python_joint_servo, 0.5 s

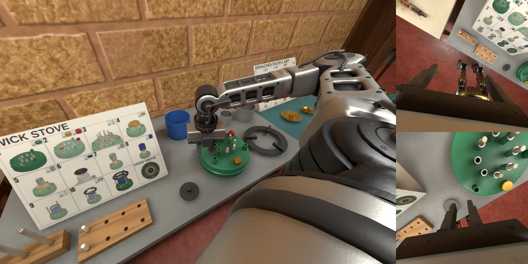R joints 95 81 -110 126 -98 78 85, 324 -326 142, 0 0 -100, -63 -77 0, 26. L joints 137 44 -105 95 125 -105 52, 393 209 457, 0 1 -100, 0 -100 -1, 110. Torso joints 443. Base. Head -46 41. Camera 99 -61 544, 52 -54 -66, -72 -70 0
right.servo_j([1.666, 1.415, -1.925, 2.204, -1.716, 1.355, 1.488])
right.gripper.move(0.026)
left.servo_j([2.395, 0.762, -1.840, 1.666, 2.178, -1.831, 0.903])
left.gripper.move(0.110)
torso.move(0.443)
base.move(0.000, 0.000, 0.000)
head.move(-0.800, 0.719)

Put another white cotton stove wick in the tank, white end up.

right.servo_j([1.667, 0.968, -1.973, 2.140, -1.704, 1.268, 1.576])
left.servo_j([2.398, 0.761, -1.845, 1.663, 2.181, -1.830, 0.899])
torso.move(0.441)
head.move(-0.799, 0.719)
